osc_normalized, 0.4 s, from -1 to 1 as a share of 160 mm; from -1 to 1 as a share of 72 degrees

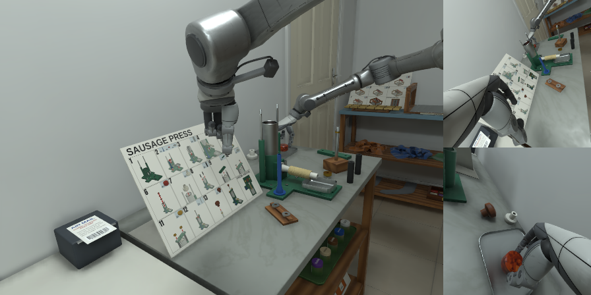R 758 -304 779, 0 1 -100, 81 59 0, 27, tips 13 18 134, 17 76 135, 7 47 75, -11 43 67. L 471 466 1023, 0 0 -100, -71 70 0, 20, tips 16 -25 122, 17 -76 123, 7 -47 80, -11 -43 71. Base. Camera 108 899 1202, 63 -72 -30, -77 -64 -7

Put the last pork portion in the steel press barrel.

[-0.050, 0.123, 0.305, 0.000, 0.000, 0.000, 0.76, 0.000, 0.000, 0.000, 0.000, 0.000, 0.000, 0.000, 0.000, -0.017, 0.000, 0.006, -0.017, 0.000, 0.000, 0.000, 0.000, 0.000, 0.000, 0.63, 0.000, 0.000, 0.000, 0.000, 0.000, 0.000, 0.000, 0.000, 0.000, 0.000, 0.000, 0.000, 0.000, 0.000, 0.000]
